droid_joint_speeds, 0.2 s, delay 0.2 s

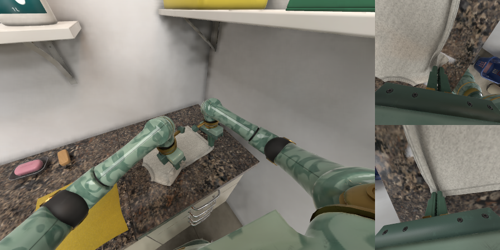R joints 48 34 -42 84 110 -143 -20, 472 -286 448, -18 -5 -98, 94 29 -19, 2. L joints 56 0 -64 90 101 -129 54, 391 -76 493, -7 -16 -98, -91 -39 13, 4. Torso joints 382. Base. Head -20 43. Camera 129 -29 967, 69 -25 -68, -34 -94 0

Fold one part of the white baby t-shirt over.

[0.19, -0.17, -0.13, -0.38, 0.09, -0.13, 0.00, 0.98, 0.06, -0.06, 0.22, -0.47, 0.03, 0.03, -0.84, 0.97, 0.000, 0.000, 0.000, 0.00, 0.00, 0.00]
